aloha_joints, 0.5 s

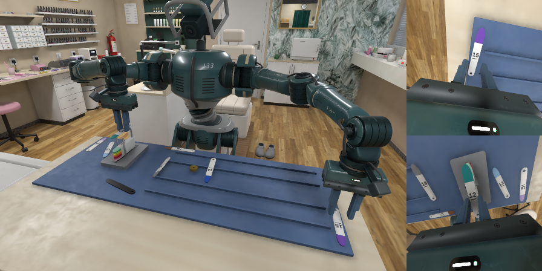R joints 96 42 -83 106 -82 100 -115, 434 -163 121, -1 0 -100, 0 -100 0, 17. L joints 96 41 -109 28 -75 87 162, 580 511 46, -1 0 -100, -7 -100 0, 30. Torso joints 352. Base. Camera 1073 310 442, -87 -25 -43, -27 96 0
[1.671, 0.717, -1.900, 0.490, -1.309, 1.524, 2.824, 0.27, 1.681, 0.732, -1.444, 1.846, -1.430, 1.744, -2.007, 0.15, 0.352, 0.000, 0.000, 0.000]

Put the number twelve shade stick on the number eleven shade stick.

[1.671, 0.717, -1.900, 0.491, -1.309, 1.524, 2.824, 0.27, 1.662, 0.736, -1.453, 1.855, -1.451, 1.724, -2.004, 0.00, 0.352, 0.000, 0.000, 0.000]
